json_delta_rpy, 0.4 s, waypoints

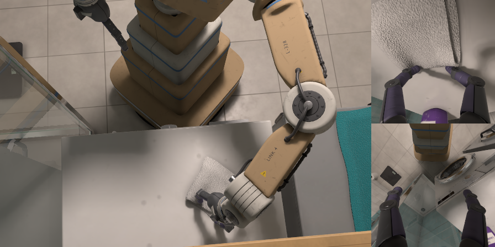R 283 26 1068, 0 0 -100, 0 100 0, 126, tips 0 -74 146, 0 74 147. L 438 505 874, 17 -18 -97, 17 97 -15, 53, tips 0 34 145, 0 -35 146. Camera 495 472 1935, -18 -15 -97, -65 76 0

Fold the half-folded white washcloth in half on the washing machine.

{"right": {"position": {"x": 0.0, "y": 0.1, "z": 0.1}, "rotation": {"roll": 0.1, "pitch": -0.1, "yaw": 0.0}}, "left": {"position": {"x": 1.5, "y": -4.5, "z": -1.1}, "rotation": {"roll": 0.9, "pitch": -0.2, "yaw": 3.7}, "grip": 0.04, "thumb": {"thumb_x": 0.0, "thumb_y": -22.4, "thumb_z": -5.0}, "index": {"index_x": 0.0, "index_y": 33.2, "index_z": -9.3}}}
